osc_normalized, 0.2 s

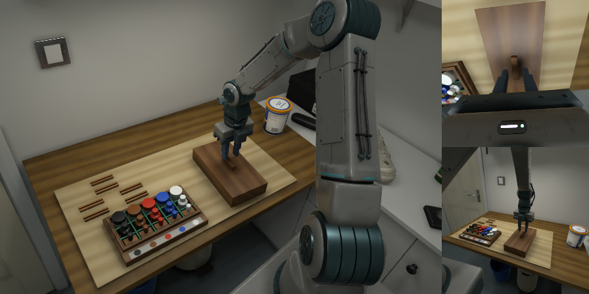R 499 -192 103, 0 0 -100, -18 -98 0, 30. Base. Camera -8 389 787, 52 -55 -65, -67 -74 9

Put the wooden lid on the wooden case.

[-0.006, -0.003, -0.119, 0.000, 0.000, 0.000, 0.45, 0.000, 0.000, 0.000]
